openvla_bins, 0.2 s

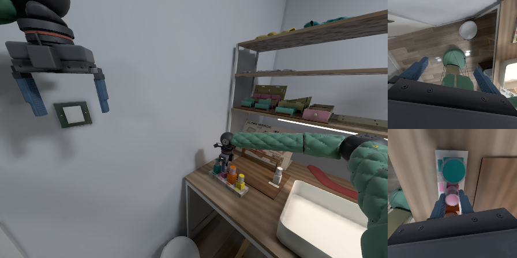R 199 255 836, 0 93 36, 60 -29 75, 31. L -268 -46 289, 0 94 35, 96 -9 26, 110. Base. Camera 623, 0 -94 -35

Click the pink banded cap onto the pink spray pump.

128 128 129 128 128 128 50 128 128 129 128 128 128 255 128 128 128
